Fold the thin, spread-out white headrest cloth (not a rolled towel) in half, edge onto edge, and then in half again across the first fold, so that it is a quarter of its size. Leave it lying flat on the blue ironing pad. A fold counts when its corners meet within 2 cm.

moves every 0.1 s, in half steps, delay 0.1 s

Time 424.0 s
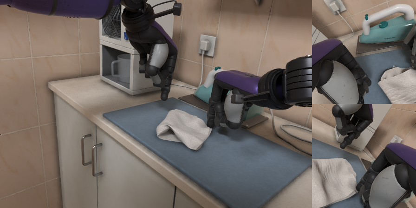C522 R551586430481591538480459589000t537577641i531577716m511576630r483570616l461568605e633486275 L512573449509599487458491410000t536423640i531418717m511424630r482430616l461432605e400499344

R508482497
R517468500500502500500i500498499
R522456524i499504502
R521456548i499508503
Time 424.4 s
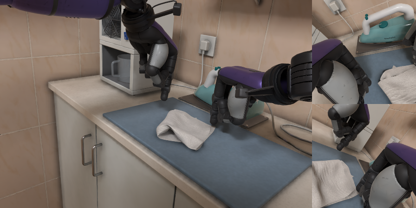C522 R553582430481590538481458589000t537577641i532575715m511576630r483570616l461568605e633483274 L512573449509599486458491410000t536423640i531418717m511424630r482430616l461432605e400499344

R512472556
R503486542
R499492521
hold
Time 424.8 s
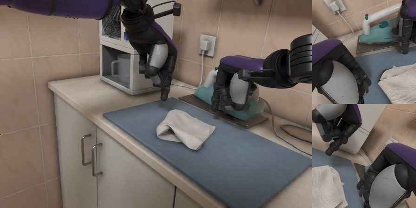C522 R555577441480591537481460590000t537577641i531583718m511576630r483570616l461568605e626474281 L512573450509599487458492410000t536423640i531418717m511424630r482430616l461432605e399499344

Ri500499500
hold
Ri499500500
hold
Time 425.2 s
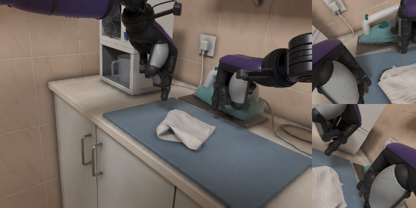C522 R555577441482591538481459589000t537577641i530583718m511576630r483570616l461568605e626475282 L512573450509599487458491410000t536423640i531418717m511424630r482430616l461432605e400499344

R492498503i500501500
R475502512
R455512518500498500500
R439530514
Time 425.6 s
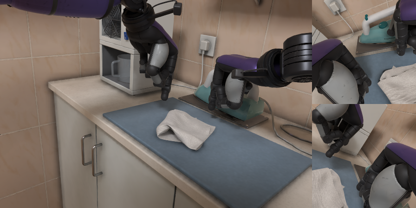C522 R552577443481591537481459589000t537577641i531581717m511576630r483570616l461568605e625476284 L512573449509599487458492410000t536423640i531418717m511424630r482430616l461432605e400499344

R444536507
R463532498
R484516493i499503501
hold
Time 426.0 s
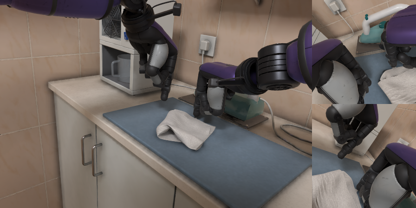C522 R542585445482591537480460590000t537577641i531580717m511576630r483570616l461568605e622481291 L512573450509599487458492410000t536423640i531418717m511424630r482430616l461432605e399499344

R500498497503500503500
hold
R500500497
R500498497
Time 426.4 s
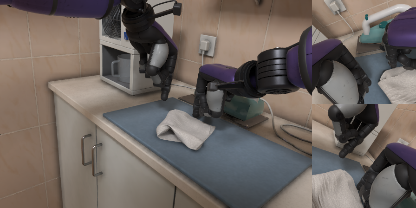C522 R542585445481591538481459589000t537577641i530582717m511576630r483570616l461568605e624485290 L512573450509599487458492410000t536423640i531418717m511424630r482430616l461432605e400499344

R499500496
R500502497
R500504497
R500504497
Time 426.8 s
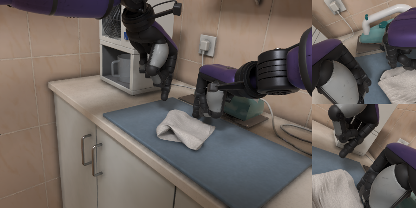C522 R542586445481591538481459589000t537577641i530582717m511576630r483570616l461568605e624485290 L512573449509599487458492410000t536423640i531418717m511424630r482430616l461432605e400499344

R500502497
Ri500503501
hold
Ri499504501
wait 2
Ri499505502
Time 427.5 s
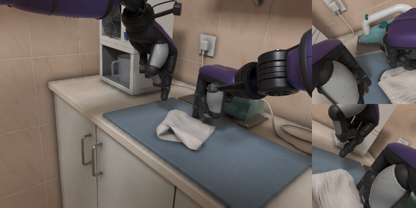C522 R541586445481590538481459589000t537577641i530582717m511576630r483570616l461568605e624486290 L512573449509599487458491410000t536423640i531418717m511424630r482430616l461432605e400499344

hold
Ri499505502
hold
hold
L496496493507504496500
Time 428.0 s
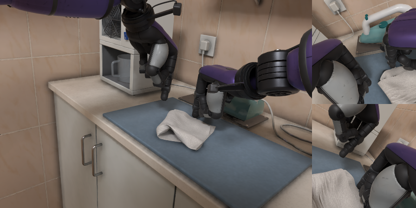C522 R541586445481591538481459589000t537577641i530585719m511576630r483570616l461568605e624486290 L512573449509599487458491410000t536423640i531418717m511424630r482430616l461432605e400499344

Ri500501500 L496496493513508493500
L494496494518510490500
L497496494521514487500
R500498497 L498498490522518486500e432548524
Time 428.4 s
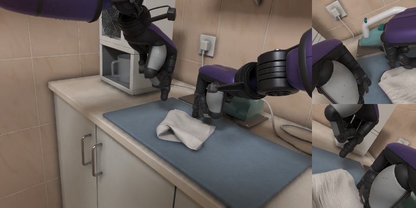C522 R541586445481591538481459589000t537577641i530583718m511576630r483570616l461568605e624486290 L512573450512599495454501411000t536423640i531418717m511424630r482430616l461432605e387497349

R500498497 L497498492522518483500e432560521
R500498497i499504501 L498502493522518483500e441556515
R500496497i499505502 L501500496522520483500
Ri499504501 L507504493521520484500
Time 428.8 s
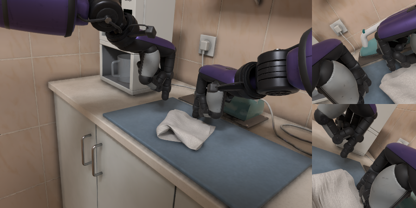C522 R541586445481591538481459589000t537577641i530582717m511576630r483570616l461568605e624486290 L513573450523597513444524421000t536423640i531418717m511424630r482430616l461432605e368502354

Ri500502501 L508504494524518484500
R500498497i500499500 L521508493520516486500
Ri500498500 L541512489514512488500
R500498494 L552518486507508493500
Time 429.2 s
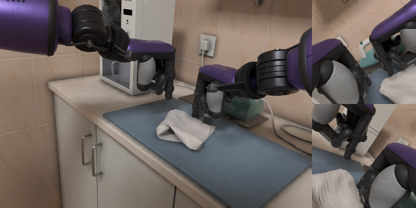C522 R541586445481591538481459589000t537577641i530586719m511576630r483570616l461568605e624486290 L516573450535590526437543435000t536423640i531418717m511424630r482430616l461432605e359510355

R501502493 L551522482504504496500
L534516485
R499500496
L501502496
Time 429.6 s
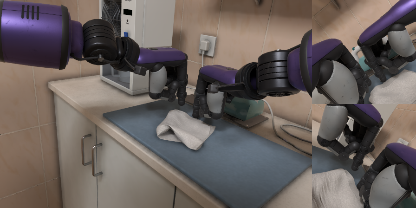C522 R542586444481590538481458589000t537577641i530584718m511576630r483570616l461568605e624486289 L527577448539588527436547439000t536423640i531418717m511424630r482430616l461432605e366515354

hold
Ri500499500
R500498497
hold
